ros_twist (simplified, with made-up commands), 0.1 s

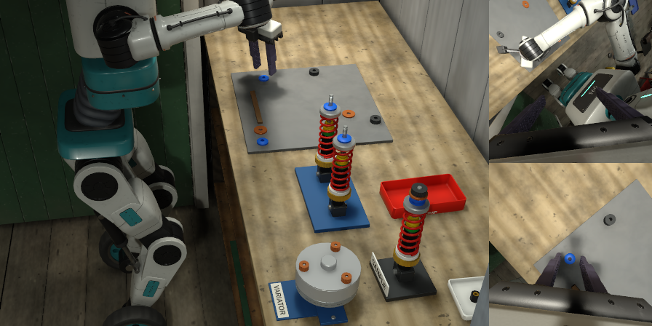R 455 86 53, 14 11 -98, 63 -78 0, 47. L 276 92 466, -28 -31 -91, -51 -76 42, 128. Base. Camera 76 -1685 1124, 14 77 -62, 98 -18 -1

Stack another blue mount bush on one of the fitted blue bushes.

right_twist: {linear: {x: -0.002, y: 0.003, z: -0.041}, angular: {x: 0.00, y: 0.00, z: 0.00}}
right_gripper: {position: 0.047}
left_twist: {linear: {x: 0.000, y: 0.000, z: 0.000}, angular: {x: 0.00, y: 0.00, z: 0.00}}
left_gripper: {position: 0.128}
cmd_vel: {linear: {x: 0.000, y: 0.000}, angular: {z: 0.00}}
